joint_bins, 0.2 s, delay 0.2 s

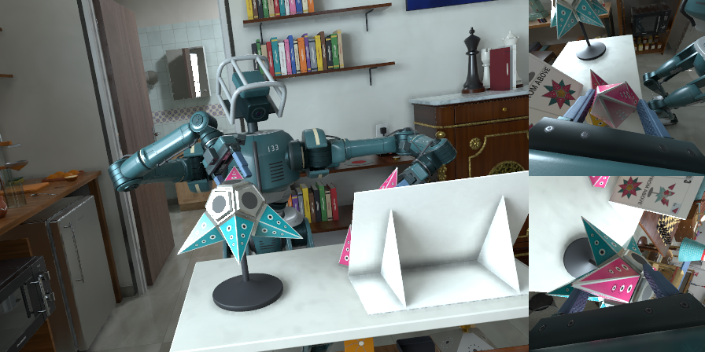R joints 99 35 -67 108 -101 83 -62, 497 -52 269, 55 37 -75, 49 59 64, 89. L joints 81 91 -79 95 -32 82 -104, 384 364 152, 10 -84 -53, -95 8 -31, 74. Torso joints 272. Base. Camera 1589 21 512, -98 0 -21, 2 99 -12

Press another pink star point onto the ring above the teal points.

132 130 131 139 132 134 138 206 125 114 132 142 149 93 131 151 128 128 128 128
